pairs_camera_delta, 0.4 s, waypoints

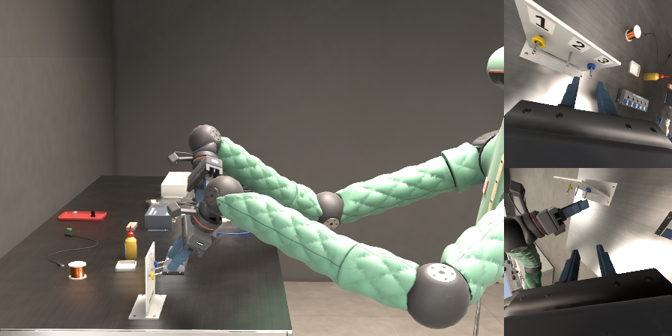R -119 99 1712, 3 82 -58, -50 51 70, 32. L -181 211 1584, -58 72 39, -12 -54 83, 32. Camera 555, 1 -99 -15

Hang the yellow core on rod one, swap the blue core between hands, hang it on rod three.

R: position x=+1 y=-1 z=+1 | L: position x=+58 y=-56 z=-20 rotation rx=+0.3 ry=+0.4 rz=-0.2 grip=+28
